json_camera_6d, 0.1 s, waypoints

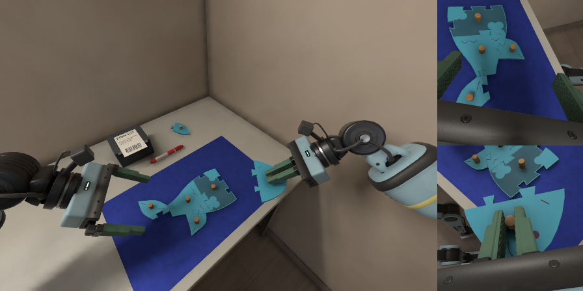R 139 81 470, -75 48 46, -2 -71 70, 12. L -170 124 392, 75 34 56, 18 71 -68, 110. Base. Head 0 46. Camera 510, 0 -70 -72
{"right": {"position": [0.139, 0.081, 0.470], "rotation": [-0.660, -0.517, -0.545, -0.024, -0.710, 0.704], "gripper": 0.012}, "left": {"position": [-0.170, 0.124, 0.392], "rotation": [0.634, -0.612, -0.473, 0.183, 0.713, -0.677], "gripper": 0.110}, "base": [0.000, 0.000, 0.000], "head": [0.001, 0.800]}

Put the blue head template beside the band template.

{"right": {"position": [0.128, 0.077, 0.483], "rotation": [-0.666, -0.465, -0.584, -0.110, -0.713, 0.693], "gripper": 0.000}, "left": {"position": [-0.170, 0.124, 0.391], "rotation": [0.633, -0.612, -0.473, 0.182, 0.713, -0.678], "gripper": 0.110}, "base": [0.000, 0.000, 0.000], "head": [-0.012, 0.793]}
